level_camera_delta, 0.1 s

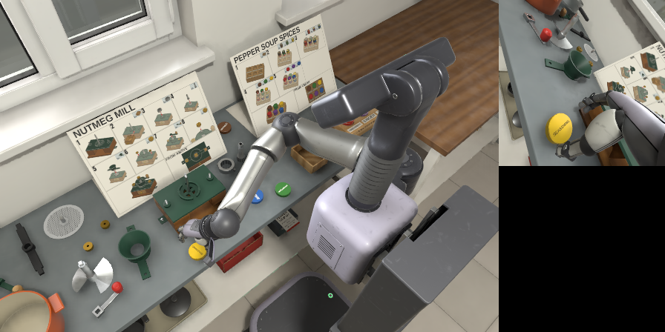R -147 963 465, 1 100 1, -90 0 44, 67, tips 13 -1 104, 20 80 106, 5 79 106, -8 34 55. Base. Camera 1019, 0 79 61, 100 0 0

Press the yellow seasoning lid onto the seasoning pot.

R500502499500500500500t500500500i500501500m500501500r500500500 B500500500
